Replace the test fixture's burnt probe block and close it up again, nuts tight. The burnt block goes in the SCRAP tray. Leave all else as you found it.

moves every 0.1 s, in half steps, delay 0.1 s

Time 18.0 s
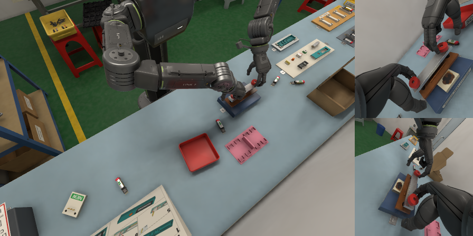C562 R554642350500600500594500533059t513507604i519578605m503578606r492533556l482533550e460583333 L585642373500600500465500594058t513493604i522422605m506422606r492467555l482468550e600578464

R457498520i501496500m502491499 L509498541i498508500m499504499
R458498495i499497500m501489499 L488498539i499510500m500503499
R466500475i499497500m500489499 L470498529i500511501m500502500
R480500457m499490499 L454498514i500509500
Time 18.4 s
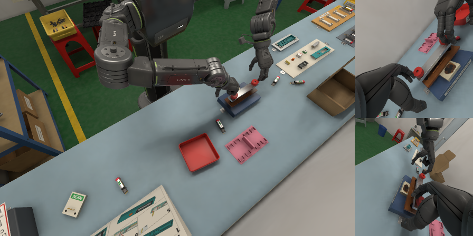C562 R548642353500600500594500534055t513506604i520573605m507575605r492533556l482533550e455581333 L587642379501600500464500593054t513493604i519426605m505427605r492467555l482468550e600579471

R497500447i500499500m499492499 L446500498i501505500
R514500442m498496499 L445502481i500499500
R528502449m498500500 L452502470i501496500
R535502466m499503501e536510504 L463502463
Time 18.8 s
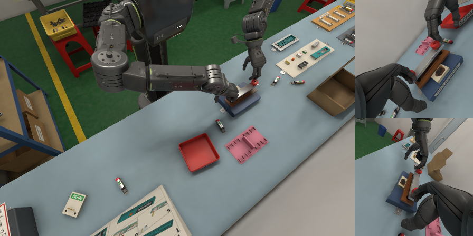C562 R548642345500600500594500534048t513506604i521570605m506566604r492533556l482533550e453584332 L580642379501600500464501593048t513493604i520432605m503433605r492467555l482468550e600578469

R539502483i499504500m500505501 L481502459i500497500m502492501
R539502500i499507500m500505501 L502502461m502491501
R529500522i500508500 L523502472m501490501e496496480
R514500546i501508500 L543500491m501492500e498496502
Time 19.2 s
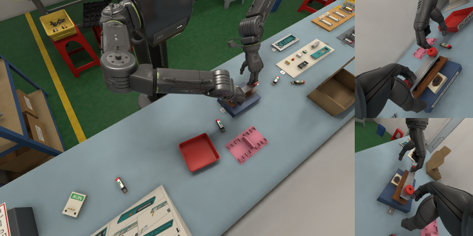C562 R553642342500600501594499534050t513507604i519568605m505571605r492533556l482533550e459585333 L576642373501600500464500593052t513493605i520428605m506429605r492467555l482468550e599577462

R498498564i501507500m500501500 L555498508m500496500
R481496570i502505500 L559496524m499499500
R469496562e486476501 L550496534m498503500
R460498542i502495500 L531496540m499504500
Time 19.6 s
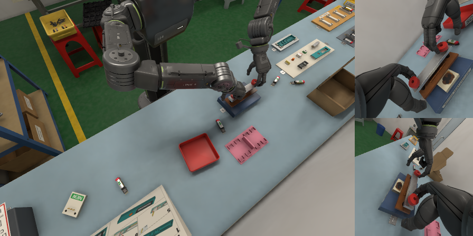C562 R554642350500600500594500533059t513507604i519579605m503578606r492533556l482533550e460583333 L585642373500600500465500594058t513493604i522422605m506423605r492467555l482468550e599577464

R457498520i501495500m502491500 L509496541i498508501m499504500
R458498497i500496500m501489499 L488498539i499510501m499503500
R466498475m500488499 L470500529i500511501m500502500
R480498457m499489499 L454500516i501509500
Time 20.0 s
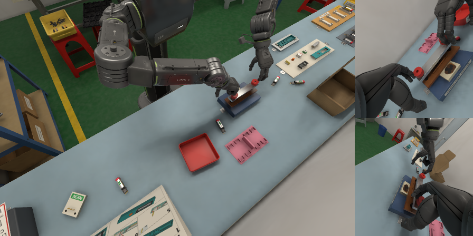C562 R548642353500600500594500534055t513506604i520573605m507576605r492533556l482533550e456580333 L587642379501600500464500593054t513493604i519426605m505427605r492467555l482468550e600579471

R496500446i500499500m499492499 L444500498i501505500m500501500
R514502442m498496500 L445500481i500499500
R528502449m498500501 L452500470i500496500
R535502466m498503501 L465502463e492488446
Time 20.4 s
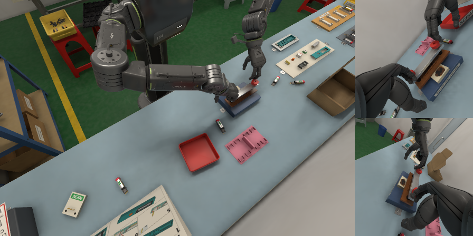C562 R548642345500600500594499534048t513506604i520570605m506565604r492533556l482533550e453583332 L579641379501600500464501593048t513493604i520432606m503433605r492467555l482468550e600578469

R539502483m499505501 L483504459i500497500m502492501
R539502502i499507500m500505500 L502504461m502491501
R530500524i500508500e535490509 L523502472m501490501
R514500546i501508500m501502500 L543500491m500493500
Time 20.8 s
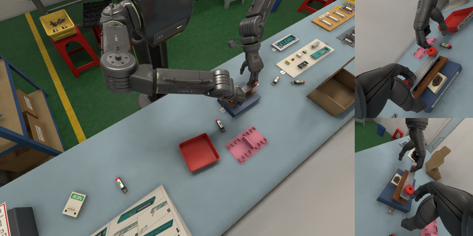C562 R553642342500600501594499534050t513507604i519568605m505571605r492533556l482533550e459586333 L576642372501600500465500593052t513493605i520428606m506428605r492467555l482468550e599577461

R500498555i501507500 L546496506
R494496546 L533496511
Ri503498500 Lm498503500
Ri503495500 Lm498505500
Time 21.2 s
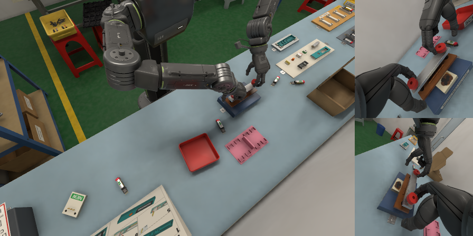C562 R555642348500600500594500533057t513507604i519579605m505574605r492533556l482533550e460583334 L583642372500600500465500594057t513493604i521425605m507421605r492467555l482468550e599578463

Ri502494500 L503498503i499504500m498506500
Ri501494501m501496500 Li499505500m499507500
R495498505i500493501 Li499506500m499507500
Ri500493501m501495500 Lm500507500
